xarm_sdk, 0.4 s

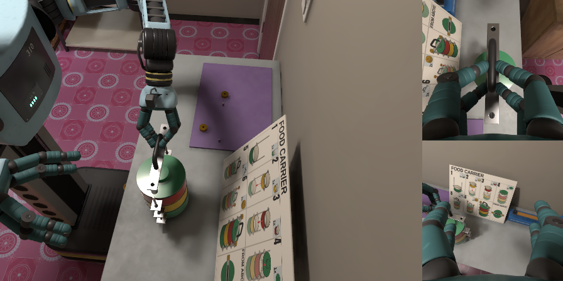R 371 -345 453, 87 17 -46, 25 -96 12, 112, tips 19 -66 131, 19 66 131, -19 66 131, -19 -66 131. L 453 -117 280, 0 -60 -80, -100 -1 0, 5, tips 19 9 130, 19 -12 130, -19 -11 130, -19 10 130. Base. Camera 616 -524 916, -5 55 -83, 100 10 0
right.set_servo_cartesian([371.1, -345.4, 452.9, 165.1, -61.8, 27.9])
right.set_gripper_position(850)
right.move_thumb(18.6, -65.8, 131.2)
right.move_index(18.6, 65.7, 131.2)
right.move_middle(-18.6, 65.7, 131.2)
right.move_ring(-18.6, -65.7, 131.2)
left.set_servo_cartesian([452.5, -116.8, 279.7, -180.0, -37.2, -89.7])
left.set_gripper_position(37)
left.move_thumb(19.0, 9.4, 130.0)
left.move_index(18.6, -11.7, 130.4)
left.move_middle(-18.6, -11.4, 130.5)
left.move_ring(-18.6, 9.7, 130.4)
base.move(0.0, 0.0, 0.0)

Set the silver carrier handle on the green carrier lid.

right.set_servo_cartesian([371.1, -344.9, 453.0, 165.0, -61.9, 28.1])
left.set_servo_cartesian([448.3, -125.7, 279.4, -179.9, -37.8, -89.7])
left.set_gripper_position(0)
left.move_thumb(19.2, -15.5, 115.0)
left.move_index(18.6, 26.0, 101.7)
left.move_middle(-18.6, 25.9, 102.9)
left.move_ring(-18.6, -27.2, 102.2)
base.move(-0.1, -0.1, 0.0)
